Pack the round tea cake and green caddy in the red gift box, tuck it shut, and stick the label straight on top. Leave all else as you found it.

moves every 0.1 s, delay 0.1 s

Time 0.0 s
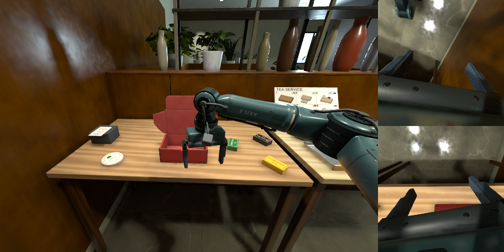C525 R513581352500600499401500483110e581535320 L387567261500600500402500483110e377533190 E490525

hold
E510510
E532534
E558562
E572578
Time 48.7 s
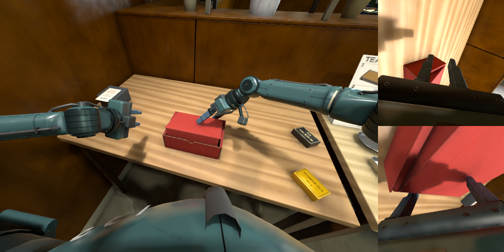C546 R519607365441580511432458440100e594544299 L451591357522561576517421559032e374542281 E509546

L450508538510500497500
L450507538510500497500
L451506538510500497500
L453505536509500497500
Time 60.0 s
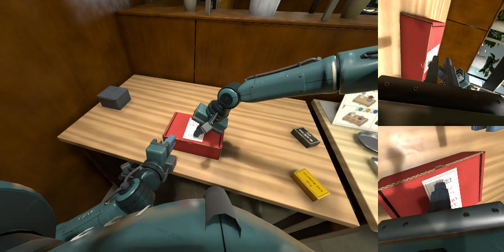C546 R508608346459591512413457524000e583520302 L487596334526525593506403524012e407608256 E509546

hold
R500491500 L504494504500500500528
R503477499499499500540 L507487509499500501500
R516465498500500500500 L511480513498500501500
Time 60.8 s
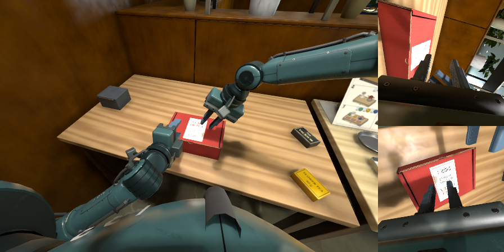C546 R519592344459591512413458525029e594511293 L492587339526527593507404526040e418611267 E509546

R518488497
R508495498
L500500500
hold
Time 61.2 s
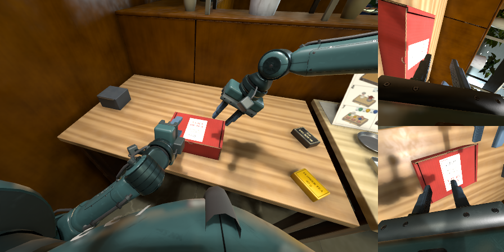C546 R528586343459591512413458525040e602510287 L493586340526528593507404527040e419611268 E509546

hold
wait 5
R501500500
hold
hold
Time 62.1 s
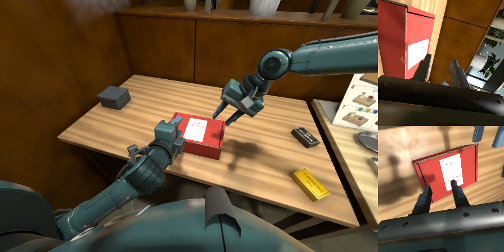C546 R528586343459591511413458525040e602510287 L493585340526528593507404527040e419611268 E509546

hold
hold
hold
hold
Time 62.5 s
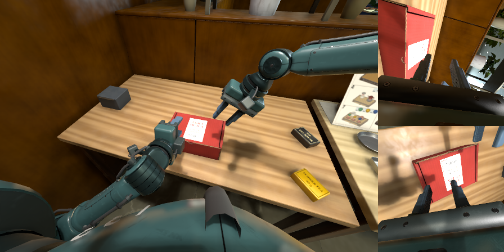C546 R528586343459591511413458525040e602510287 L493586340526528593507404527040e419611268 E509546

done
